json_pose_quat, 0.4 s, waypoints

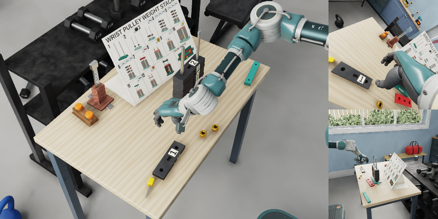R 555 124 130, 3 -9 -100, 100 10 2, 56, tips 15 11 124, 24 83 125, 6 82 125, -10 40 66, -22 40 59. Base. Camera 112 784 1108, 38 -54 -75, -82 -58 0
{"arm": {"position": [0.555, 0.124, 0.130], "rotation": [0.042, 0.672, 0.739, -0.022], "gripper": 0.056, "thumb": [0.015, 0.011, 0.124], "index": [0.024, 0.083, 0.125], "middle": [0.006, 0.082, 0.125], "ring": [-0.010, 0.040, 0.066], "little": [-0.022, 0.040, 0.059]}, "base": [0.000, 0.000, 0.000]}

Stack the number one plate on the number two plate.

{"arm": {"position": [0.524, 0.168, 0.081], "rotation": [0.041, 0.672, 0.740, -0.021], "thumb": [0.015, 0.012, 0.124], "middle": [0.006, 0.083, 0.125], "ring": [-0.010, 0.040, 0.065], "little": [-0.022, 0.040, 0.058]}}
